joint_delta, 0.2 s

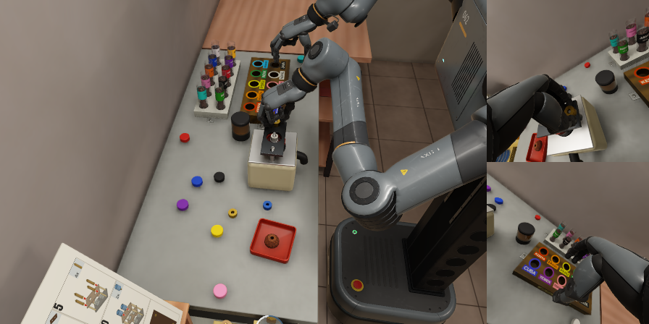R joints 41 99 -64 140 38 -51 78, 490 -261 996, 1 0 -100, 100 -1 1, 73, tips 17 2 123, 28 91 125, 6 91 125, -13 40 67. L joints 48 31 -65 117 20 -104 93, 511 1 975, 0 0 -100, -97 -26 0, 17, tips 16 -28 123, 25 -62 124, 6 -61 124, -13 -42 57. Torso joints 703. Base. Camera 472 717 1642, 12 -64 -76, -99 -16 -2

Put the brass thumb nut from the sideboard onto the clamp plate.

R500501500499500502500501t500500500i500501500m500501500r500500500 L491588507552548678309485t503484495i499509497m500507497r500499499 B500500500
